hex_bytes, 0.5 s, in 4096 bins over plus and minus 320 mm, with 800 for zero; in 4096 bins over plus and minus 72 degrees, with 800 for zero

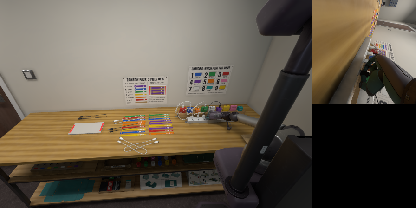R 478 780 1067, -11 49 86, -99 -4 -10, 5, tips 17 33 107, 18 60 109, 7 45 63, -10 43 56, -22 42 51. Base. Camera 823, 0 52 85, 100 0 0

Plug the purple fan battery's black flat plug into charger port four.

7FD8027FE800800800FFF8047FD7FE8018027FB800800800800800800800800800800800800
